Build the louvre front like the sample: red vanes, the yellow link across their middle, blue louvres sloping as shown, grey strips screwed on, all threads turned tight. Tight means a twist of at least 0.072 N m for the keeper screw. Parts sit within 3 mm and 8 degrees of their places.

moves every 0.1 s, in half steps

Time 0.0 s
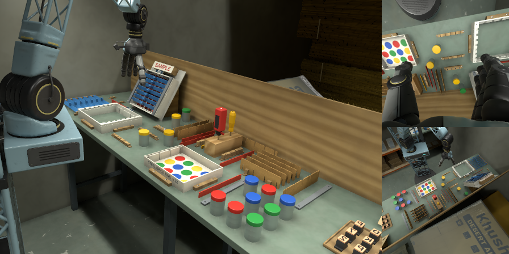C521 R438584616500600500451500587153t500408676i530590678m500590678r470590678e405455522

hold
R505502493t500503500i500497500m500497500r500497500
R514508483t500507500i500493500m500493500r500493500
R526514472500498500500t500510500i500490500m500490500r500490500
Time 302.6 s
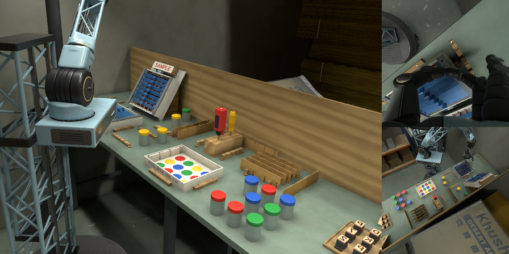C521 R345642689504600506497494600001t500486659i530600674m500510661r470600673e396490622

R502518498
hold
hold
hold
hold
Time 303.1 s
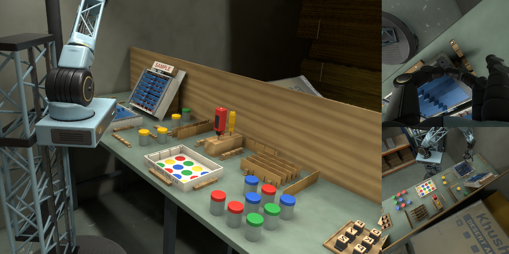C521 R345644689504600507497493600001t500486659i530600674m500510661r470600673e395491623

hold
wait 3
R500504496
R497508492
R497510492
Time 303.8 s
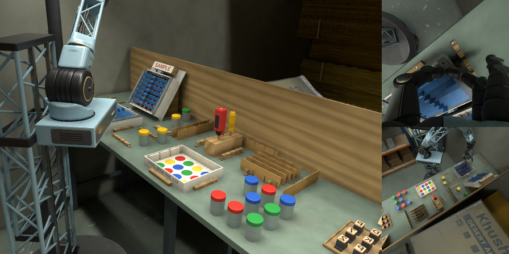C521 R345645688504600507497493600001t500486659i530600674m500510661r470600673e395491623

R499510494
R500508496
R500508498
R500508500
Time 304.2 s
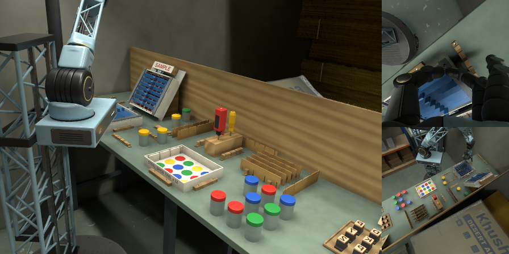C521 R345647688504600507497493600001t500486659i530600674m500510661r470600673e394491624

R500508500
hold
hold
hold
R500502498
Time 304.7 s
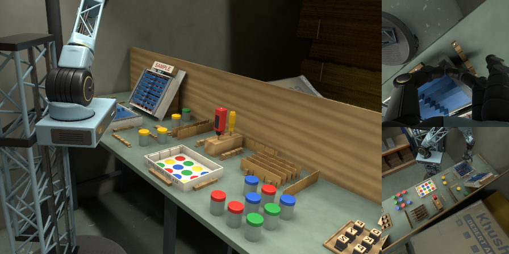C521 R345648688504600507497493600001t500486659i530600674m500510661r470600673e394492625

R500506498
R500506500
R500502500
hold
hold
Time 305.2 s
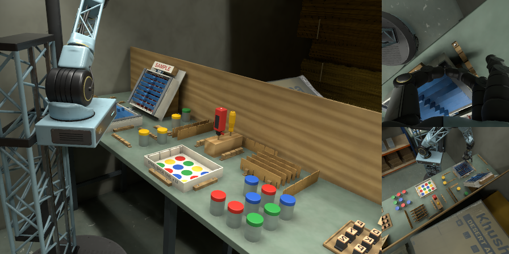C521 R345649688504600507497493600001t500486659i530600674m500510661r470600673e394493625

Rt500502499m500497498
Rt500501500m500499500
Rt500499500m500501500
hold
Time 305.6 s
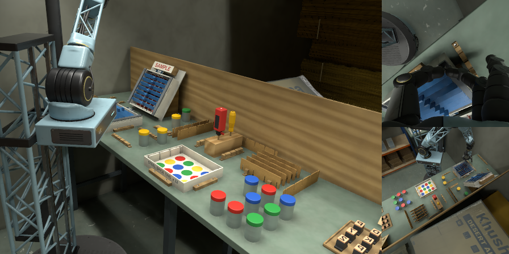C521 R345649688504600507497493600002t500486659i530600674m500510661r470600673e394493625

Rt500498500m500502500
Rt500496500i500510494m500505500r500510494
Rt500493499i500516490m500508499r500517490
Rt500495499i500516490r500519488
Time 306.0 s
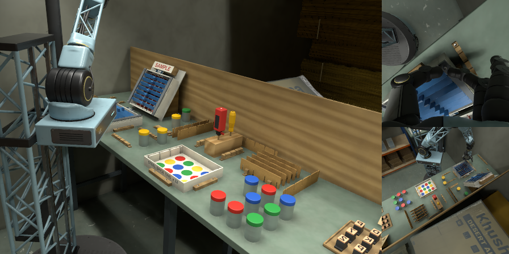C521 R345649688504600507497493600012t500481658i530612667m500516660r470612667e394493625

Ri500513490r500514490
Ri500509492r500508493
Ri500505496r500505496
Ri500509492r500503497
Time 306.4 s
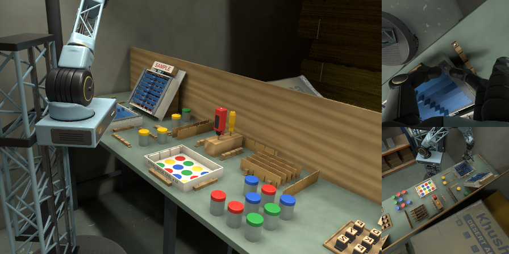C521 R345649688504600507497493600017t500479658i530619662m500519660r470624658e394493625

Ri500508493
Ri500505496
Rr500505496
Rr500505496
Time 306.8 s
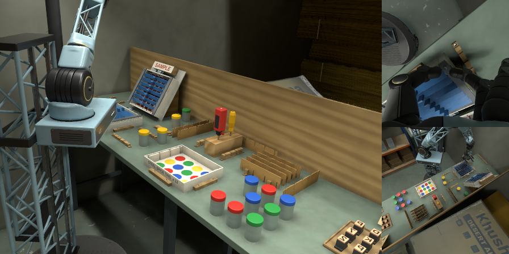C521 R345649688504600507497493600017t500479658i530625657m500519660r470621660e394493625

hold
hold
R500484500
R502468498
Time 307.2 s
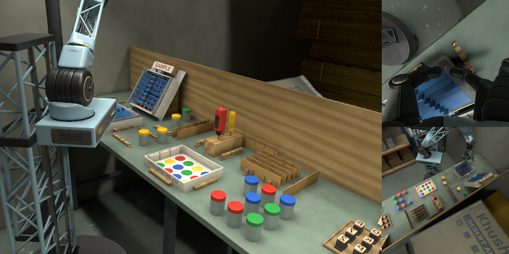C521 R345646688504600507497493600017t500479658i530625657m500519660r470625657e394492625

R514450495498496500500
R533446489498490500500
R567462482498480500500
R592486474498470500500
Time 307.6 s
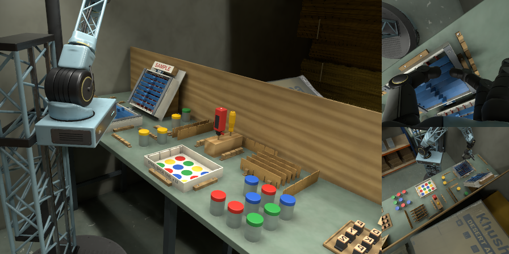C521 R355638685503600507486494599017t500479658i530625657m500519660r470625657e401486618

R606500470496466502500e590488474
R608500470496464502500e594492471
R608498470496464500500e589494468
R606500468496464500500
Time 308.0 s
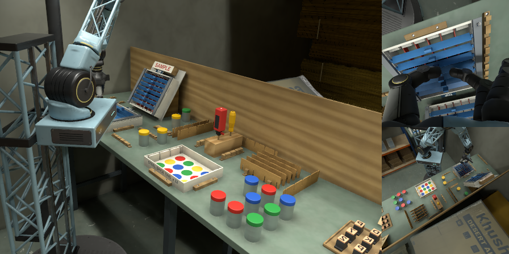C521 R377638679500600505460495591017t500479658i530625657m500519660r470625657e419483611

R608502470496466500500
R610500470496466500500
R608500468496466500500
R608500468496464500500
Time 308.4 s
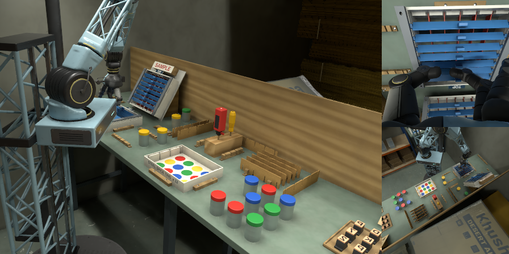C521 R400638672498600503438497578017t500479658i530625657m500519660r470625657e437483602

R608500470496464502500
R606500470496466502500
R608500468496466502500e584518450
R606500468496464502500e582520448
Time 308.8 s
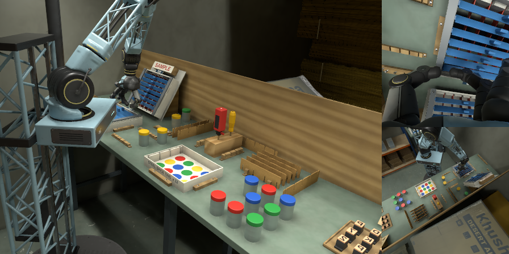C521 R423638665496600500419497559017t500479658i530625657m500519660r470625657e454485591

R608500468496464502500e575522447
R608500470496466500500e570524447
R606500470496466502500
R608500470496466502500
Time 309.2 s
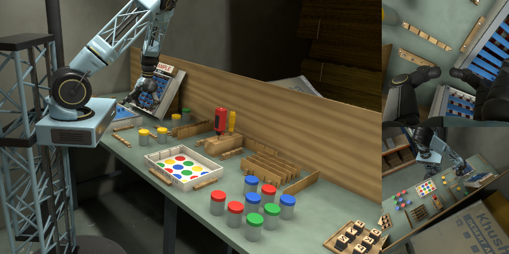C521 R445638659494600496407495536017t500479658i530625657m500519660r470625657e470490579

R608500468496464502500
R604504468496466502500
R594524473496470502500
R578548479498474502500
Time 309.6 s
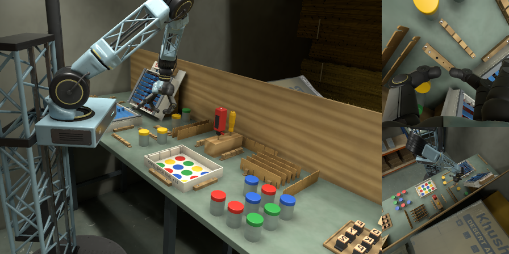C521 R467641653492599492401493512017t500479658i530625657m500519660r470625657e483497569

R547566488498484500500
R518570494
R500556500e516532523
R498536500
